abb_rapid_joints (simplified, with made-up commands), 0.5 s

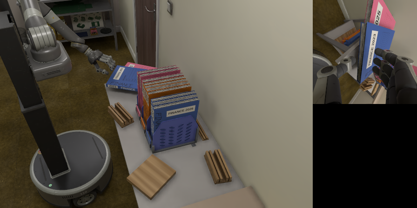R joints -92 74 -37 118 -33 20 134, 447 184 95, 56 -51 -66, 53 -39 75, 50, tips 0 -38 175, 30 35 178, 0 35 178, -30 35 178. Torso joints 868. Base. Camera -17 -1356 1181, 36 65 -67, 88 -48 1
MoveAbsJ [-91.7,74.3,-36.8,117.9,-32.9,20.3,134.0], v10, fine, tool0;
g_MoveTo 50.1;
Set_thumb [0.0,-38.2,175.4];
Set_index [30.3,35.4,177.8];
Set_middle [0.0,35.2,178.3];
Set_ring [-30.3,35.2,177.8];
Set_torso [867.6];
Set_base [0.0,0.0,0.0];

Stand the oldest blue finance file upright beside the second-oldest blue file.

MoveAbsJ [-95.1,80.9,-37.5,115.1,-30.4,22.1,138.9], v60, fine, tool0;
g_MoveTo 49.9;
Set_thumb [0.0,-38.2,175.5];
Set_index [30.3,35.5,177.9];
Set_middle [0.0,35.5,177.6];
Set_ring [-30.3,35.5,178.0];
Set_base [-0.1,0.0,0.0];
